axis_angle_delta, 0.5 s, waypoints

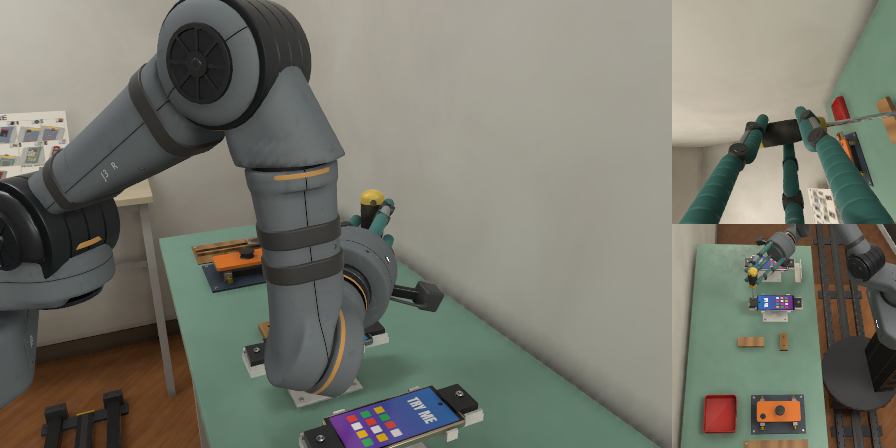R 592 -77 1081, 68 73 3, 39 -32 -86, 45. Base. Camera 241 -630 1307, 44 84 -33, 88 -47 -2

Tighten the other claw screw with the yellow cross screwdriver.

position: -0.1 0.0 0.6; rotation: 0.07 0.09 -0.99 4.5; gripper: 3.2
base: 0.0 0.0 0.0
